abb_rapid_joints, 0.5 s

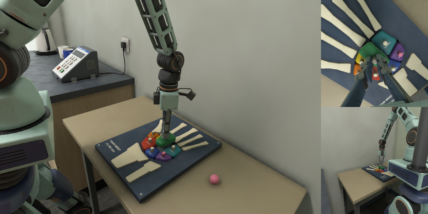R joints 10 38 11 115 -15 28 34, 467 -6 85, 0 0 -100, -37 -93 0, 12. Torso joints 401. Base. Camera 152 -527 516, 43 77 -47, 89 -46 5
MoveAbsJ [9.8,37.9,10.9,115.5,-14.7,27.6,33.6], vmax, fine, tool0;
g_MoveTo 11.7;
Set_torso [401.3];
Set_base [0.0,0.0,0.0];

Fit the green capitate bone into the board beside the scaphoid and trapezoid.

MoveAbsJ [9.0,39.4,10.1,115.5,-15.1,26.0,34.2], vmax, fine, tool0;
g_MoveTo 7.0;
Set_base [-0.1,-0.2,0.0];
